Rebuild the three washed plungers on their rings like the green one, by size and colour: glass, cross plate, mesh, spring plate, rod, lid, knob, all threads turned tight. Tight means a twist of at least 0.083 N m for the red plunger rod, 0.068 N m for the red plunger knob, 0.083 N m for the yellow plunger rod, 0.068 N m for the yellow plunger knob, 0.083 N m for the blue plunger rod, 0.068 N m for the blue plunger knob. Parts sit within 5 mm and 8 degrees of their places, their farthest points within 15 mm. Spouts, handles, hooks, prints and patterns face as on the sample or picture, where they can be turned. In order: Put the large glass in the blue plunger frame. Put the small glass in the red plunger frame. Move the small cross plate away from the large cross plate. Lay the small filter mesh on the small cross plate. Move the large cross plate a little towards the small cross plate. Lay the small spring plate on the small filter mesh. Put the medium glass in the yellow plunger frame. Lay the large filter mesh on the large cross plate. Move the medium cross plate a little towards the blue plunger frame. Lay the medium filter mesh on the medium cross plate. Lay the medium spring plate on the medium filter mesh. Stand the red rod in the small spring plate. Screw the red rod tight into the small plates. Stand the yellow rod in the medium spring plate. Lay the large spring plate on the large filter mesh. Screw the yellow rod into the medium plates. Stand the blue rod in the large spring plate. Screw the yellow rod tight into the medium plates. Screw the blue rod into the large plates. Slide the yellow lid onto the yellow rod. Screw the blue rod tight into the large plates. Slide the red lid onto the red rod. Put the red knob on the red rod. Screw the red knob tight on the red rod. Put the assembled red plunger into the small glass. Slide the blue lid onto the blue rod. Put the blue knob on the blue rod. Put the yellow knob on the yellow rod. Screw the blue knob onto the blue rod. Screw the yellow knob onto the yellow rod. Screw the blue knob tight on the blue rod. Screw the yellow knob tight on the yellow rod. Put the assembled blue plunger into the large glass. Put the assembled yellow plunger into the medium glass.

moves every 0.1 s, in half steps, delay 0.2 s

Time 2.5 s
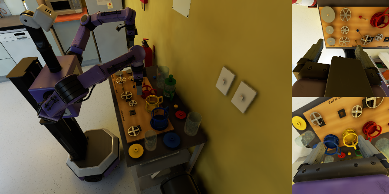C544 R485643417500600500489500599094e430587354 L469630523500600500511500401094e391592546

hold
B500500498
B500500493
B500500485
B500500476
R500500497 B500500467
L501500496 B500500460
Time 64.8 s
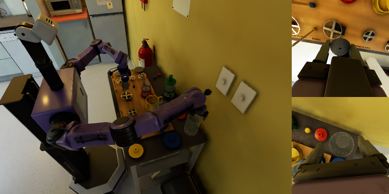C544 R565666386529591531573500432094e477615327 L459671452499600501529501404057e408625517

L540586383e590544416
L536584393e575548422
L529572416
L522554441
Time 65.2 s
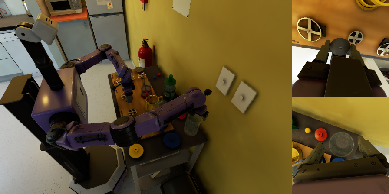C544 R565666386529591531573500432094e477615327 L465684433499600501529501404057e424631505

L513534467
hold
hold
hold
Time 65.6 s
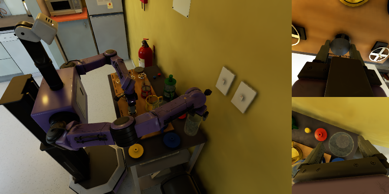C544 R565666386529591531573500432094e477615327 L469694421500600501529501404057e432636496

hold
L498506499
L498514499
L497522500
L498524499
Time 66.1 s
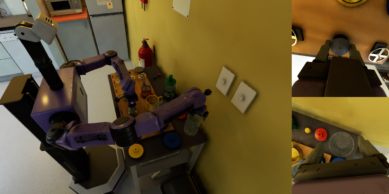C544 R565666386529591531573500432094e477615327 L470695421500600500529500404057e433637496

L498522499
L498520499
hold
L500508500500500500509
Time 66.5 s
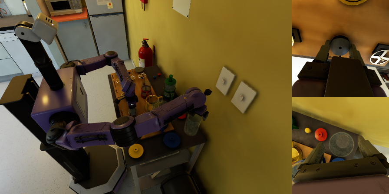C544 R565666386529591531573500432094e477615327 L469699421500600500529500404057e433638496

Le499512502
hold
hold
hold
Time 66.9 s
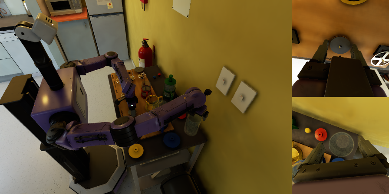C544 R565666386529591531573500432094e477615327 L469700421500600500529500404066e433639496

hold
L500486500
L499472504500502500500
L493454522500510500500
L486444543500522500528
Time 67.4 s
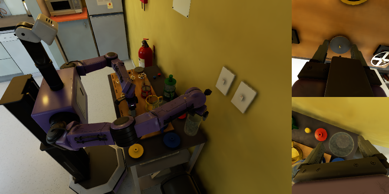C544 R565666386529591531573500432094e477615327 L469700421500600500529500404066e433640496

L478452567500534500500e458486556
L475466580500542500500e446500564
L470484589500546500500e438512568
Re500504500 L472496590502548501500e432518566
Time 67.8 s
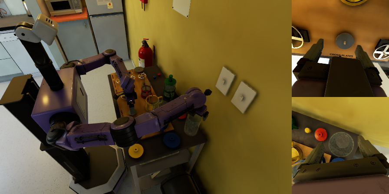C544 R565666386529591531573500432094e477615327 L468692426500600500520500402094e429636500

L470504592502548501500e427520562
L470508592502548501500e425522558
L470512592502548501500e418522558
L470516592502548501500e419522550
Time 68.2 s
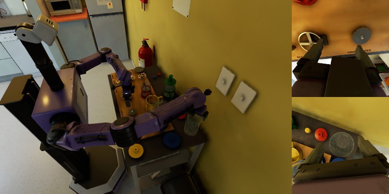C544 R565666386529591531573500432094e477616327 L463691440501600500495500400094e419638511

L473518588502546501500e418520545
L475524580502542501500
L480526563500534500500
L485524544500524500500
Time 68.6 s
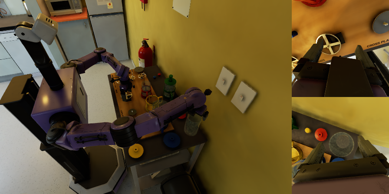C544 R565666386529591531573500432094e477615327 L458693454500600500469500405094e405642519

L492516527500514500500
hold
hold
hold
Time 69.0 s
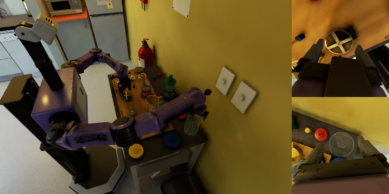C544 R565666386529591531573500432094e477615327 L455697463500600500454500411094e397644523

hold
L500510500
L500522500
L498532499
L498532499
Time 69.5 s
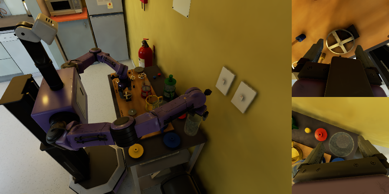C544 R565666386529591531573500432094e477615327 L455697463500600500453500412094e396644523

L500522500
hold
L500504500
hold
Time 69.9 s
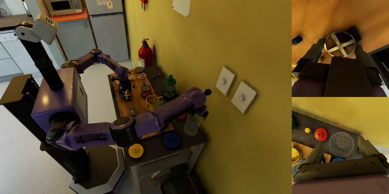C544 R565666386529591531573500432094e477615327 L455702463500600500453500412094e396646523

L500500500500500500492
L500500500
hold
L500500500500500500497
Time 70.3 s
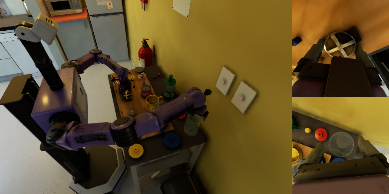C544 R565666386529591531573500432094e477615327 L455702463500600500453500412087e396646523

hold
L500500500500500500496
L500500500500500500508
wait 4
L500488500
L501476496500498500500
L510468477500492500500e525496492
L518470455500486500500
L524482445500484500500
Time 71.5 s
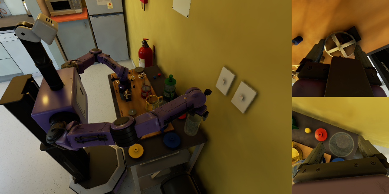C544 R565666386529591531573500432094e477615327 L455700463500600500454500411087e396645523

L521496451500486500500
L515504468
hold
hold
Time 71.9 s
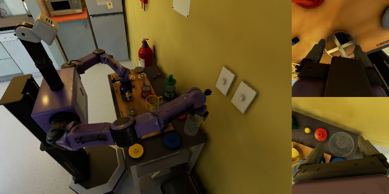C544 R565666386529591531573500432094e477615327 L459698455500600500461500408087e404645520

hold
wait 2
L500500500502498504500
L499502502505498509500
L497506500510496516500
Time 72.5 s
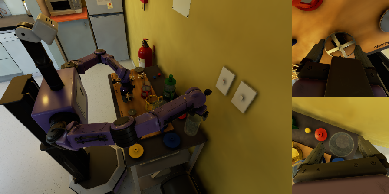C544 R565666386529591531573500432094e477615327 L459698454500600500462500408087e406645519

L496508502514496521500
L497508500514498521500
L497506500511498519500
L499504502
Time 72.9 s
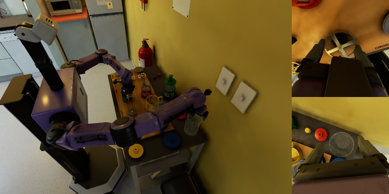C544 R565666386529591531573500432094e477615327 L459699454491599505463501407087e409644517

L500506500
L504504498
L507504495
L507502495498500496500
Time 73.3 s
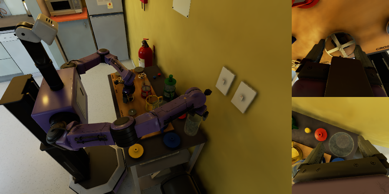C544 R565666386529591531573500432094e477615327 L459700455485598508464502407087e413642514

L504504498495500491500e487516507
L500506500491500483500
L499508502486500479500
L497506500489500478500
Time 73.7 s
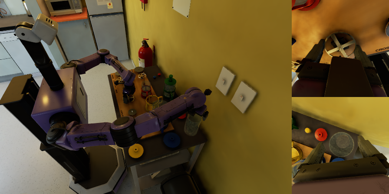C544 R565666386529591531573500432094e477615327 L460701454487599507464502407087e414643514

L497506500489500481500
hold
hold
hold
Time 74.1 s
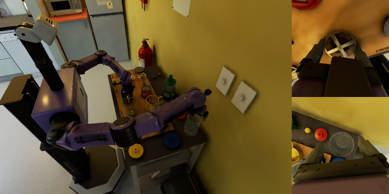C544 R565666386529591531573500432094e477615327 L459702454499600501464501407087e407646518

hold
L500500500500500500510
hold
hold
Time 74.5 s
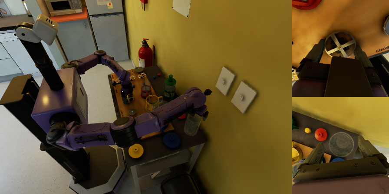C544 R565666386529591531573500432094e477615327 L459702454500600500464500407088e406647519

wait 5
L500498500
L500486500
L498470503
L493442515e486474512
L485418532500498500477e469464519
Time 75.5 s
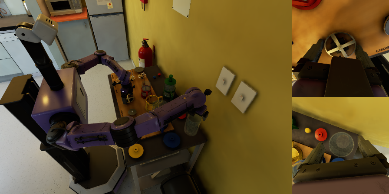C544 R565666386529591531573500432094e477615327 L459702454500600500464500407094e406647519

L479402552500496500500e454454525
Re499494504 L472394570e438450530
L472394583500494500500e428452529
L474392590500494500500e426456523
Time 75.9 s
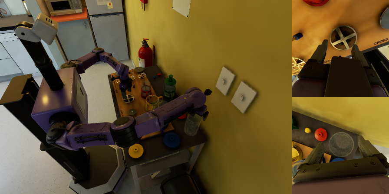C544 R565666386529591531573500432094e477615327 L458691458501600500465500406071e402641521

L480394592502494501500
R500500500 L486396594500494503500
L494402600500494503500
L504416608499492502500
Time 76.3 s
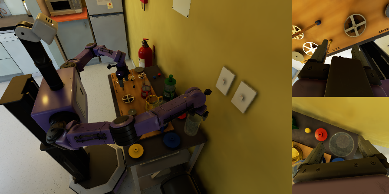C544 R565666386529591531573500432094e477614327 L453674471501600500468500405071e390634525

L513450618500492500500
L524490621500490500500
L531540612502492501500e481526505
L534580596502492501500
